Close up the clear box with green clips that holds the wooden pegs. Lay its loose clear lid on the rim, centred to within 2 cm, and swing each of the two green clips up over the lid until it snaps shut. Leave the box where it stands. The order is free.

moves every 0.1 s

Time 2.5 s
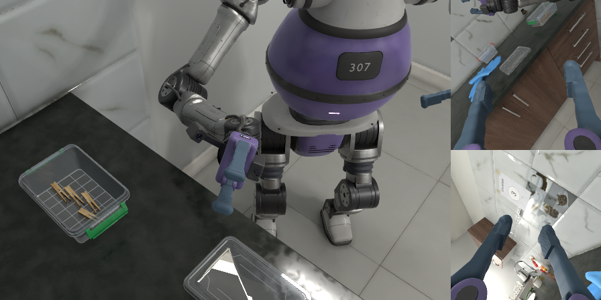C548 R503626345487457411470587462040e476681460 L614661424408525470478532592100e689702494

R479550483515517478500
R485554487517516479500
R491558492518515480500
R497561496519514481500
R505562500521512482500
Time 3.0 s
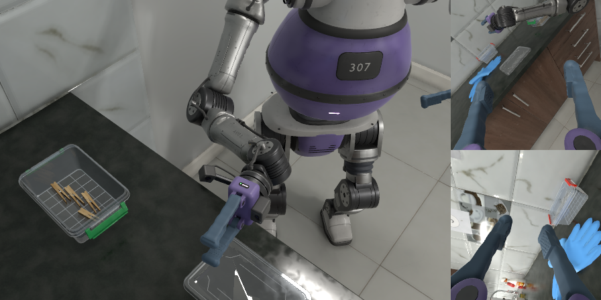C548 R496661339449503414504600502040e493688455 L614661424408525470478532592100e689702494

R512562504522511483500
R517558508522509484500
R521554511521507486500
R523548513520505488500
R524543514518504489500
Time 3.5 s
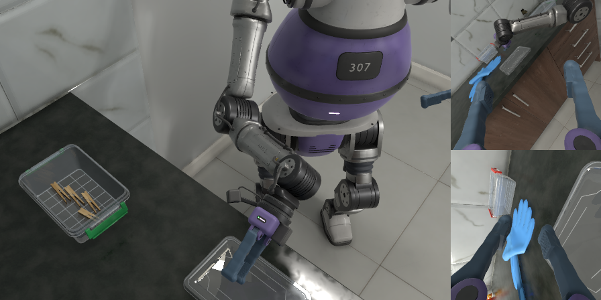C548 R507691344446549432532587537040e509691452 L615661424408525470478532592100e689702494

R518529511513503492500
R508512505
hold
hold
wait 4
R499516500
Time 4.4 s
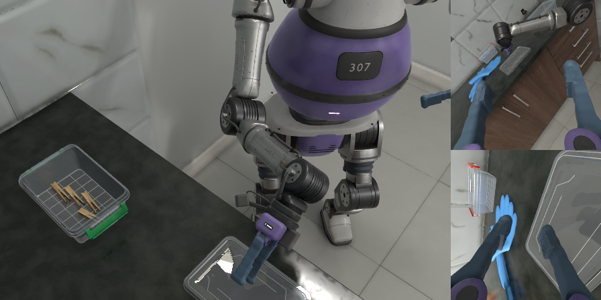C548 R510697346447557437537582544040e513692451 L615661424408525470478532592100e689702494

R499531500
R500530500
R501519500500500500500
R501510505
R502503511
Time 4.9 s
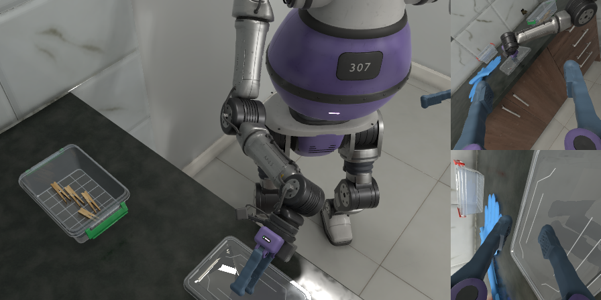C548 R511708347447557437537582543040e513695455 L615661424408525470478532592100e689702494

R503502525
R505502537
R507502543
R507502545
R506502545
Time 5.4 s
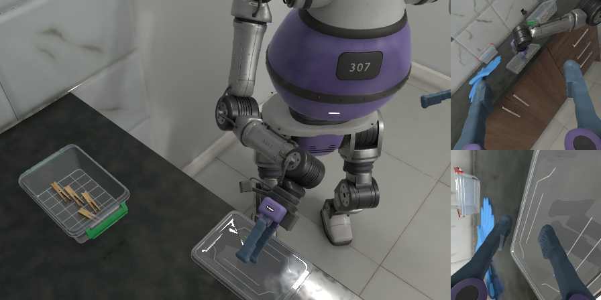C548 R514708366447557437537582543039e509704469 L615661424408525470479532592100e689702494

R505502542
R504502530
R502501517
R501496509
R503490508500501501500
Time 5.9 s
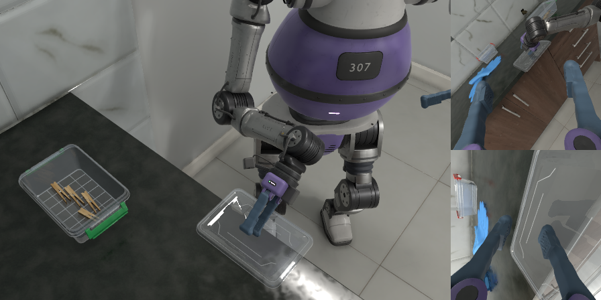C548 R515708380447557437537582543040e507708478 L615661424408525470478532592100e689702494

R515488518497503504500
R528490530493505508500
R533495536491506510500e512507515
R531501537491506510500e517508521
R524511529491506511500e520509526
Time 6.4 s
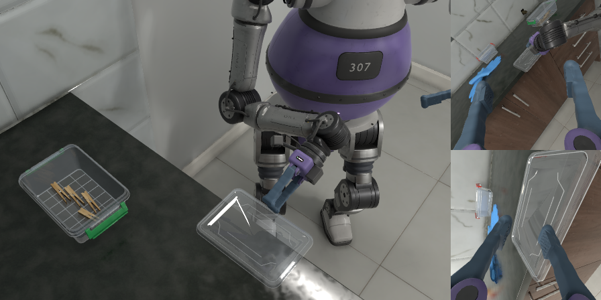C548 R529704396435541436528591530040e514711485 L614661424408525470479532592100e689702494

R515521518491505511500e513507520
R504525506491504510500
R496523497490504510500
R490514489490504510500
R486505484491504510500
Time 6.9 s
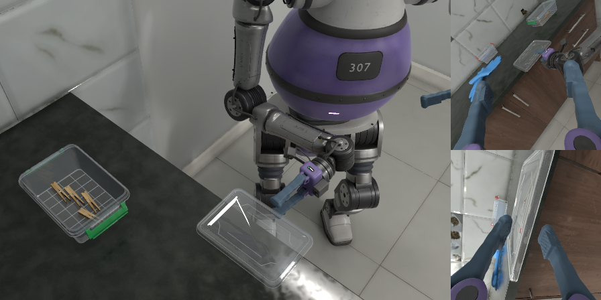C548 R531715398424515437510599510040e516713489 L615661424408525470478532592100e689702494

R485501483492503508500
R486501485494502505500
R491500491497501503500
R497500497
hold
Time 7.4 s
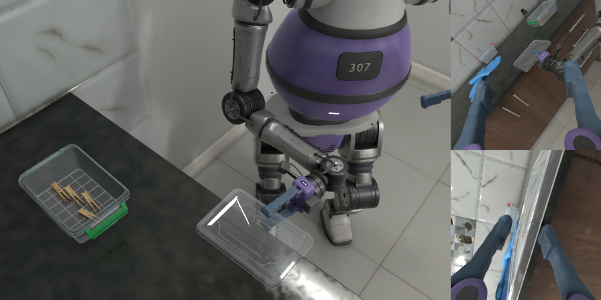C548 R525715392421501439501600501040e515711484 L615661424408525470478532592100e689702494

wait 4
R501501500
hold
hold
hold
R500500500500500500460
hold
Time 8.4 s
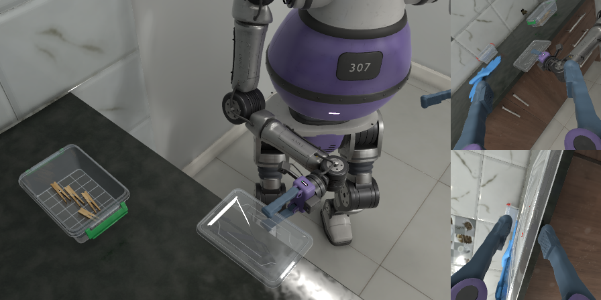C548 R525715392421502439501600501040e515711484 L615661424408525470478532592100e689702494

hold
hold
hold
hold
hold
hold
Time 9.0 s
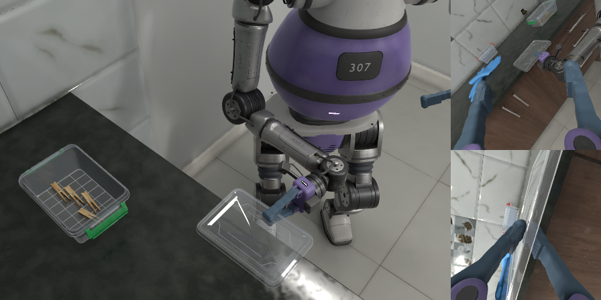C548 R525715392421502439501600501001e515711484 L615661424408525470478532592100e689702494

R498488501
R493467502
R485455503
R477455505501501499500
R468461506502501499500e475495500
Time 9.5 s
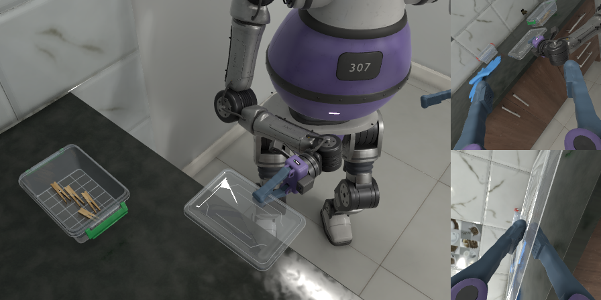C548 R517696393421504439503600503001e509711485 L615661424408525470478532592100e689702494

R462467507502501499500
R458473508502501499500
R455477509502501498500
R453481509502501498500
R451485509502501498500
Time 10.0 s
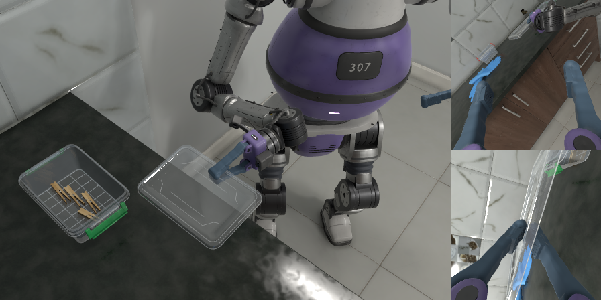C548 R493683398420510440507600507001e492707489 L615661424408525470478532592100e689702494

R451488509e465488516
R450490510502501499500e464485518
R450493510502501498500e467484520
R450495510502501498500
R450497510502501498500
